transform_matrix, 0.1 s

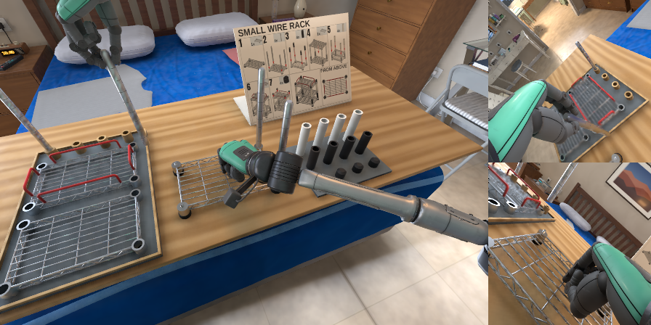R 524 99 233, 28 28 -92, 64 66 40, 0, tips 21 44 80, 17 51 125, 6 44 74, -10 40 66, -22 38 60. L 559 315 503, -1 0 -100, 28 -96 0, 8, tips 14 -34 125, 24 -57 126, 6 -58 126, -10 -42 58, -22 -41 53. Base. Head 6 39. Camera 142 8 682, 68 8 -73, 10 -100 -1
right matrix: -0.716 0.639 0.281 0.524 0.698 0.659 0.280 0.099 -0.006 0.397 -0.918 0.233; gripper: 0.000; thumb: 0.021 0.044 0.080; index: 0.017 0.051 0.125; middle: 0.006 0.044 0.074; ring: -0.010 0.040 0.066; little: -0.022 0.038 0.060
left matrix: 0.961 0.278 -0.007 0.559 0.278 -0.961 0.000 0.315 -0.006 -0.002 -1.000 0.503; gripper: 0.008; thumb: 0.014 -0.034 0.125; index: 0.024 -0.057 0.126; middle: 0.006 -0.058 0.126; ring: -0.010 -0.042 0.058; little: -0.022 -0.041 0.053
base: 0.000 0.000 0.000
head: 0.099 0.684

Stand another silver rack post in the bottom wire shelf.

right matrix: -0.713 0.649 0.265 0.524 0.701 0.664 0.259 0.096 -0.007 0.371 -0.929 0.217; thumb: 0.021 0.044 0.081; index: 0.017 0.048 0.123; middle: 0.006 0.044 0.075
left matrix: 0.915 0.404 -0.016 0.554 0.404 -0.915 -0.001 0.276 -0.015 -0.006 -1.000 0.490; gripper: 0.000; thumb: 0.015 -0.042 0.122; index: 0.023 -0.054 0.125; middle: 0.006 -0.054 0.124; ring: -0.010 -0.042 0.059; little: -0.021 -0.041 0.054
